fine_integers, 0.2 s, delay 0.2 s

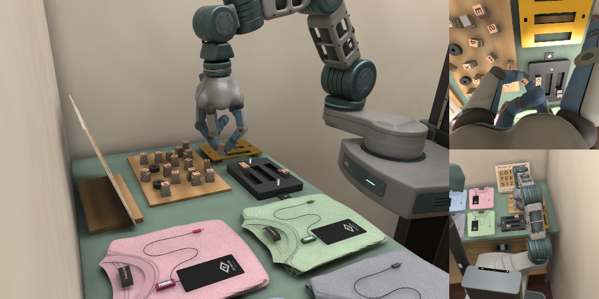R 517 3 81, -8 -3 -100, -83 56 5, 12, tips 0 -16 157, 126 0 136, 0 16 157, 23 0 98. Base. Camera 650 702 353, -18 -91 -37, -98 19 2
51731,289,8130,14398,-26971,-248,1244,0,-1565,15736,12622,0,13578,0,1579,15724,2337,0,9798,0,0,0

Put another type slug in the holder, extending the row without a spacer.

46834,4496,7453,23113,-19674,-1076,0,0,-1329,15684,12627,0,13572,0,1169,15584,2331,0,9789,-1,0,-3
